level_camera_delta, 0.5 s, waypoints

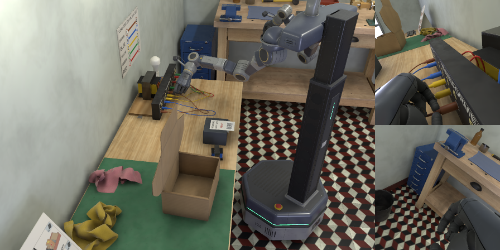R 473 893 2213, -21 98 -3, -13 0 99, 9, tips 18 30 107, 18 64 108, 6 43 74, -10 40 66, -22 40 59. L -88 1060 1813, -45 87 -18, 12 25 96, 0, tips 17 -39 105, 19 -54 107, 6 -45 63, -10 -42 56, -22 -42 51. Base. Camera 1089, -1 57 82, 100 1 0

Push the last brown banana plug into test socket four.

R495501500500499499501t500500500i500500500m500500500r500500500l501500500 L502497498500501500511t500510502i498488501m500501509r500502509l501502505 B501501500
